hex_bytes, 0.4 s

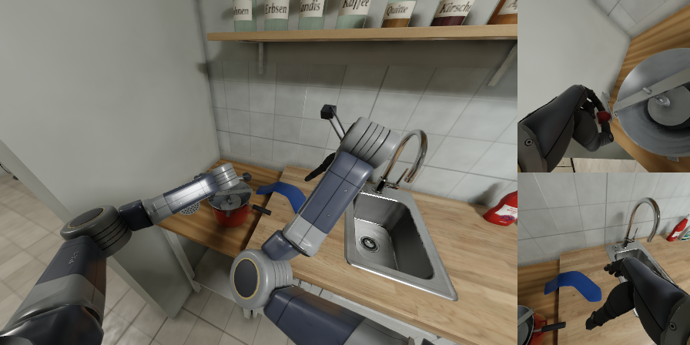R 189 303 416, -37 84 41, 83 9 56, 96, tips 15 -12 123, 21 106 124, 4 106 125, -13 107 122, -28 104 102. L -207 477 509, -34 94 4, 45 21 -87, 10, tips 17 -28 106, 18 -62 108, 6 -45 63, -10 -42 56, -22 -42 51. Base. Camera 1508, 0 59 81, 100 0 0

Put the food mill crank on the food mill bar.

7FF8058008008008000008008008008008008008008008008008008008008008009A48A35D480156FA6CFFF800800800800800800800800800800800800800800800800800800
